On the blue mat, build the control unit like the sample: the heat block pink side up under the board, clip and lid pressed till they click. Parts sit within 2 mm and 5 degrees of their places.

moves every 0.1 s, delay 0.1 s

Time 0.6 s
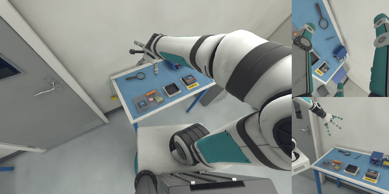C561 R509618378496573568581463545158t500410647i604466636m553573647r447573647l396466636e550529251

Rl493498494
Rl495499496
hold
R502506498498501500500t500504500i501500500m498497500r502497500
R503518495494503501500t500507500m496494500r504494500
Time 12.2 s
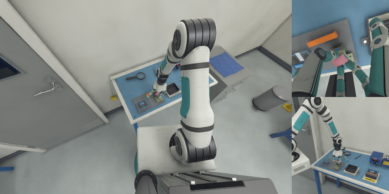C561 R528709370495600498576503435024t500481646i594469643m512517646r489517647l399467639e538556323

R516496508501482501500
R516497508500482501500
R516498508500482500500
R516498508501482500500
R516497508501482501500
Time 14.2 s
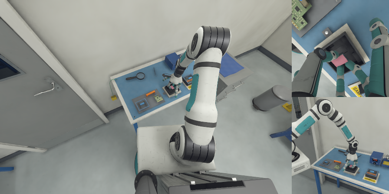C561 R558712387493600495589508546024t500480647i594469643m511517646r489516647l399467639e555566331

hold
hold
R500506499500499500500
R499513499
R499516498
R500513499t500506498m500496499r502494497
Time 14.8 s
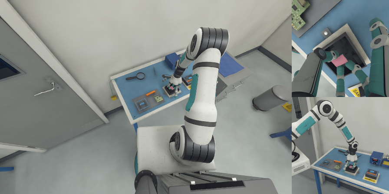C561 R558716387493600495588508546024t500480647i594469643m511517646r489516647l399467639e555569333

R500510499
R500506499
R500503499501499500500
R500502499
hold
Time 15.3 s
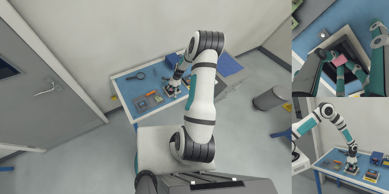C561 R558720387493600495588508547023t500480647i594469643m512516646r489516646l399467639e555572335

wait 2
Rt500503499m500498500r501497499
Rt500500499m499500500r500499500l499500500
Rt500499500m500501500r500501500
R501499499m501501500r499501500
Rt500499500
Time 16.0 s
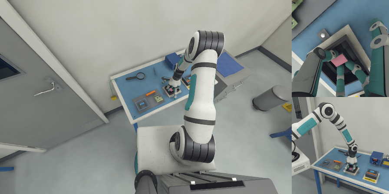C561 R558720387493600495588508547026t500478648i594469643m512517646r489517647l399467639e556572335

Rm502501500r499501500l501500501
Rt500498500m502502500r498502500l500500501
Ri505498497l497499498
Rt500499499i511497493m500501500l494498495
Rt500499499
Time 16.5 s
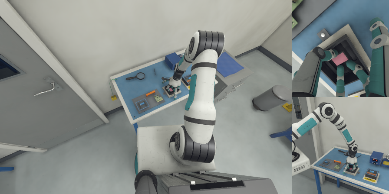C561 R558720387493600495588508547030t500477647i598468641m514518646r487519647l397466638e556572335

Ri507498495
Rl496499497
Rt500499500
hold
Rt500498501
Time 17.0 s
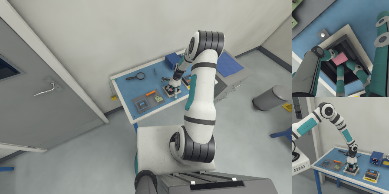C561 R558720387493600495588508547031t500476646i605466636m513519646r487519647l393465634e556572335

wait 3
R499500499
hold
hold
R500490499
R499480498501500500500
R496475497505499499500t500501500i503499498l498499498
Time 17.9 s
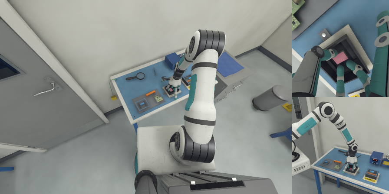C561 R558716386493600496588508547031t500475647i605466636m513519646r487519647l393465634e555569333

R492475495509497497500i505498496l496499497
R490479494513496496500i506498495l496499496
R490485494515496495500
R489489493516495496500i504499497l497499497
R487490493515495497500
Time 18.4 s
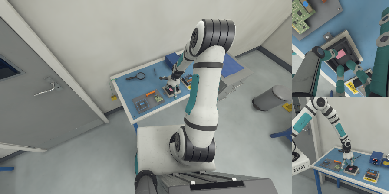C561 R552706385500598520584490553030t500476647i611464630m513519646r487519647l389464631e550556323

R485491491513495498500
R483492491511494498500
R478493489508492499500i502499498
R468494485504490500500i502499498
R462496484500490500500
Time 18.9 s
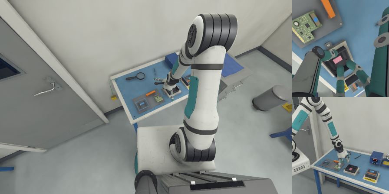C561 R540702380498593537576477561030t500476647i612463630m513519646r487519647l388464629e543550317

R470501487496494501500
R481503492495498501500
R490502496496500501500
R495501497
hold
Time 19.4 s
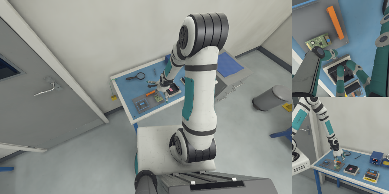C561 R530703376496595531573482566030t500476647i613463629m513519646r487519647l388464629e539550317

hold
hold
Rt500499500i499500501m502502501r499502501
Rt500485505i494502506m509512505r491512505l505502505
Rt500463506i485505512m523531506r477531506l515505511
Rt500450503i477508515m532544502r467545501l523507515
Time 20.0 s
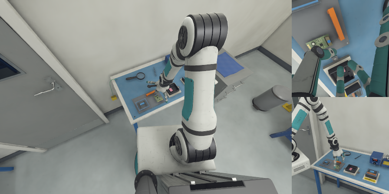C561 R530703376496595531572482566058t500462652i608465634m521530651r479530651l392465633e538550317

Rt500453497i478507513m531543496r469543495l522507513
Rt500468493
Rt500481494r490514495
Ri497501501l503501501
hold
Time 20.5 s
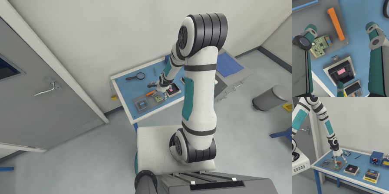C561 R530703376496595531573482566158t500410647i586472647m552572647r448572647l413472646e538550317

Rt500499500m501501499
Rt500504500i511497494m506509494r501499499l488496493
Rt500522507i513496493m508510494r509487505l486495493
Rt500524507i514496493m509512493l486496493
Rt500524506i513496492m508511492r509487504l487496492
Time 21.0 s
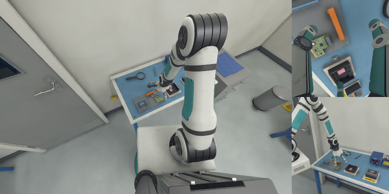C561 R530703376496595531573482566154t500426652i597469641m560582641r453564650l402468640e538550317

Rt500522503i511496493r509487503l491497494
Ri508497494m504505495r509487502l493498494
Rt500511500i506498495m504506494r509487501l495498495
Rt500506499i504499495m505506493r509487500l496498495
Rt500505499i504499496r509487500l495498496
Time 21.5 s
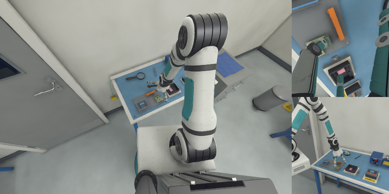C561 R530703376496595531573482566131t500449654i609465633m567592633r466546653l392465632e538550317

Rt500506499r509488499l497499497
Rt500507498i502499498m501502498r509488498
Rt500506498r509488497
Rt500506497r509488496
R499500498499500500500t500506497r509488496
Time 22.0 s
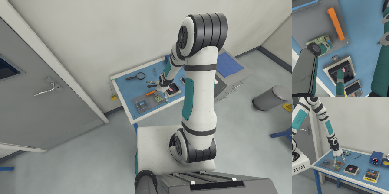C561 R530703376496595531573482566112t500458651i611464629m568594630r479528650l389464630e538550317

R494501497496500500500t500507496
R490503495494500500500t500507496
R489506495494500501500
R490508495494501502500t500502499
R493508497495502503500
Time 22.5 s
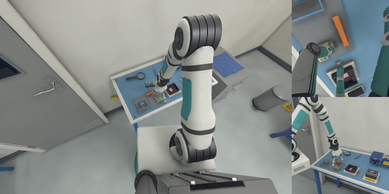C561 R525706373495598521573489567100t500467646i612464629m568594630r485520647l389464630e536552319

R496508498497502504500
R498507499499502504500
R500504499
R501501499
hold
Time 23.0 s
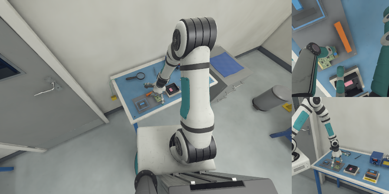C561 R524710373491598519575494566100t500467647i612464629m568594630r485520647l389464630e536555322

hold
R500511499
R500521499499500501500
R501519499
R501511500
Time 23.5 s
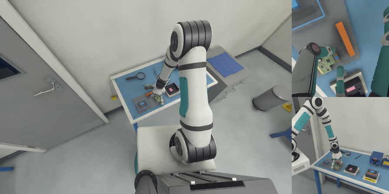C561 R523717373490598518575496566100t500467647i612464629m568594630r485520647l389464630e536560326

R501505499
R502503499
hold
R501500500
hold
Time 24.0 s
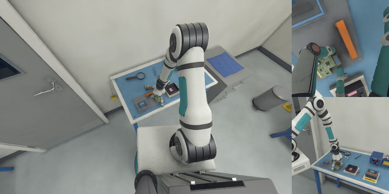C561 R524719373490598518575495566100t500467647i612464629m568594630r485520647l389464630e536561327

hold
Rt500506500r502497500
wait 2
Rr502497500
Rt500501500r502497500
Rr502497500
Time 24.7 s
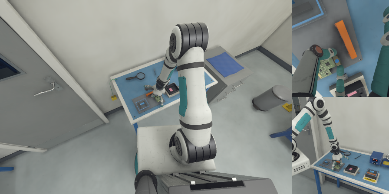C561 R524719373490598518575495566094t500473647i612464629m568594630r488517647l389464630e535561327

Rr502497500
Rt500502500r502497500
Rt500503499r502497499
Rr503496498
Rt500504498r504494497
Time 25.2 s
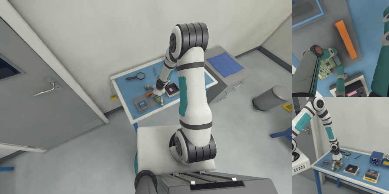C561 R524719373490598518575495566092t500473647i612464629m568594630r489516648l389464630e535561327

Rr503493496
R501499499
R501492499
R503484500
R511477506
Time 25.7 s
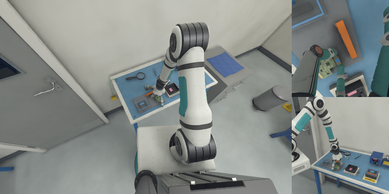C561 R524716373490598518575495566091t500473647i612464629m568594630r490515647l389464630e536559325

R521474513501500500500
R533478520
R540485525
R543491528501500500500
R543496527
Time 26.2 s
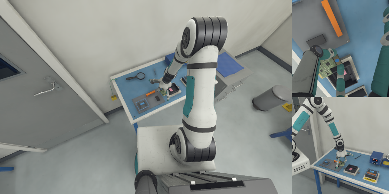C561 R539706383490598519575495566091t500473647i612464629m568594630r490515647l389464630e547555323

R538500524501500501500
R531505519
R519508511
R508510504
R501506500
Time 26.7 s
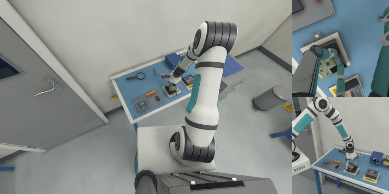C561 R554708394489597520575495566091t500473647i612464629m568594630r490515647l389464630e555561328

R500502499
hold
hold
R500503499502501499500
R500507499503502499500
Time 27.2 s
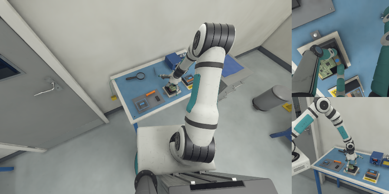C561 R555710394490597521576494565091t500473647i612464629m568594630r490515647l389464630e555562328

R500510498503502500500
R501510499502502500500
R501508499
R500506499
R500504499
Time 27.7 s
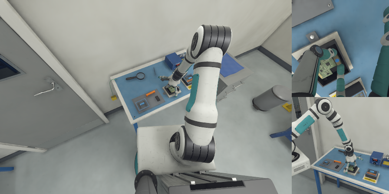C561 R555715394491597524577492563091t500473647i612464629m568594630r490515647l389464630e555565330

R501503499
R501502499
R501502499
hold
hold
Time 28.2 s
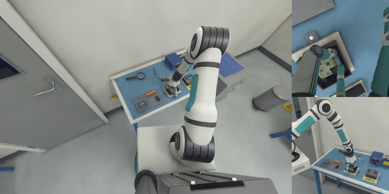C561 R555717394491597524577492563091t500474646i612464629m568594630r490515647l389464630e555566331

R500497499t500500501r501496499
R500494499r501495498
Rr501493497
Rt500503499r501492497
Rt500505498r501492496
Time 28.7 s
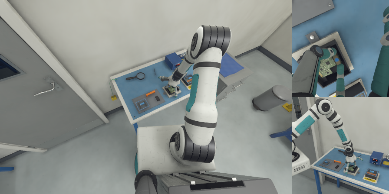C561 R555716394491597524577492563092t500472648i612464629m568594630r490514647l389464630e555565331

Rt500506496
hold
R500499501497500501500
R501499502493500501500
R502500500
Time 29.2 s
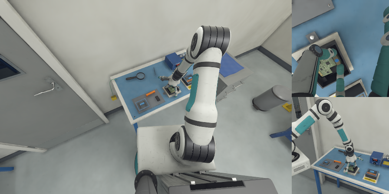C561 R555716394490598519577496563091t500473646i612464629m568594630r489514647l389464630e555566331

R502501499498500500500t500501501r503498499
R501502499t500503501r505498498
R500502499t500505501r506497498
R500501499
Rt500506499r504495498
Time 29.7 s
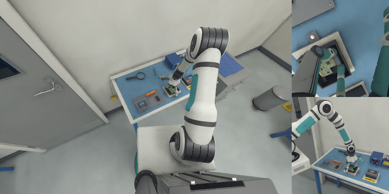C561 R555717394490598517577497563091t500474648i612464629m568594630r492516648l389464630e555567332

Rt500505497r502493497
hold
Rt500494499r498503500
hold
Rt500493500
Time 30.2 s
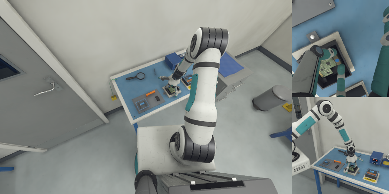C561 R555717394490598517577497563094t500470647i612464629m568594630r491516647l389464630e555567332

Rt500495501r499504500
Rt500498501r499505500
Rt500500501r498504501
Rt500502501r499501501
Rt500503501r499499501
Rt500501500r500496500
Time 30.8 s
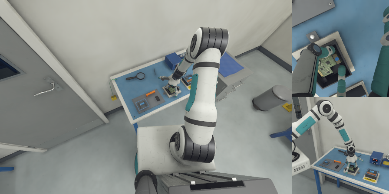C561 R555717394490598517577497563099t500468648i612464629m568594630r490521648l389464630e555567332

Rr499495500
Rt500499499r499495500
hold
Rr499501501
R500498499t500501499i477508516m486481515r493510499l522507515
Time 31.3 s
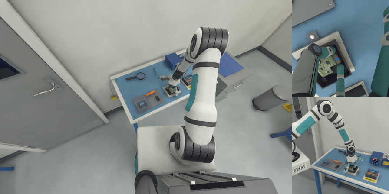C561 R555717394490598517577497563096t500468648i612464629m568594630r489515648l389464630e555567332

R500489499i469510518m481474517l530510517
R499480498501499500500i469510515m481474515l531510515
R494478496504495497500i478507506m487481506l522507506
R489482494505490494500i486505501m491487501l515505501
R488487494506487492500i489504500m493490500l499500500
